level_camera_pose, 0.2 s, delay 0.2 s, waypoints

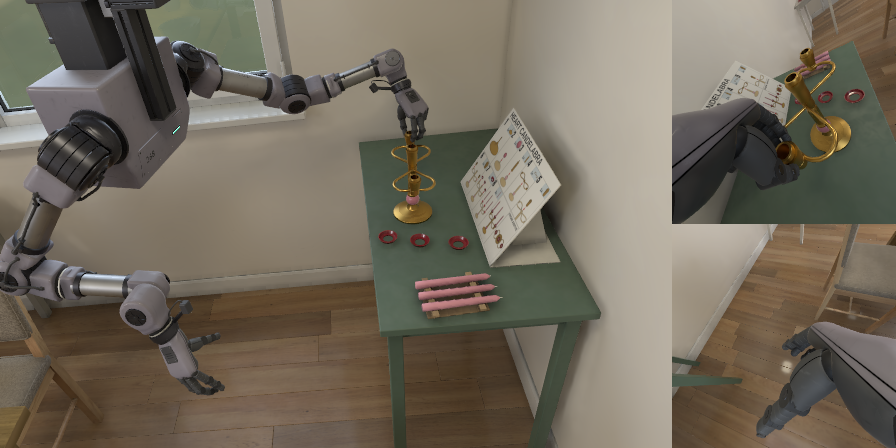R -376 963 737, 48 75 45, 5 48 -87, 96, tips 15 -12 123, 26 105 124, 5 106 125, -16 106 122, -40 102 103. L 152 819 1454, 0 100 0, -52 0 85, 31, tips 15 -23 124, 22 -68 126, 5 -68 125, -12 -43 56, -28 -40 51. Base. Camera 1033, -6 62 78, 99 10 0
R406741434548575545505548413096t500500500i500500500m500500500r500500500l500500500 L538705613500600500448500585031t500500500i500500500m500500500r500500500l500500500 B500500500

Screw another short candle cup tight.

R406741434548576544504548412096 L538705613500600500444500583032t500501500i500499500m500499500r500501501l500501501
